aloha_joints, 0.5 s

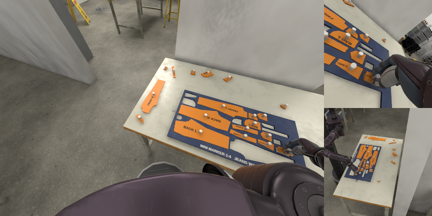R joints 92 138 -119 115 48 -36 46, 149 -554 837, 0 1 -100, 69 -72 0, 5, tips 12 30 105, 20 45 105, 6 50 105, -8 35 52, -17 32 47. Torso joints 638. Base. Camera 117 -13 1345, 53 -7 -85, -14 -99 0
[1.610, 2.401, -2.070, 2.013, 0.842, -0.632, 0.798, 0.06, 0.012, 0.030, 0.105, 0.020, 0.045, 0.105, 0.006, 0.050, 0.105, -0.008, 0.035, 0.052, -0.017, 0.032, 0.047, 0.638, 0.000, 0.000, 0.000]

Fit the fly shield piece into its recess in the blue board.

[1.648, 2.400, -2.108, 1.999, 0.799, -0.640, 0.828, 0.00, 0.013, 0.036, 0.103, 0.019, 0.043, 0.105, 0.005, 0.047, 0.104, -0.008, 0.034, 0.052, -0.017, 0.032, 0.047, 0.638, 0.000, 0.000, 0.000]
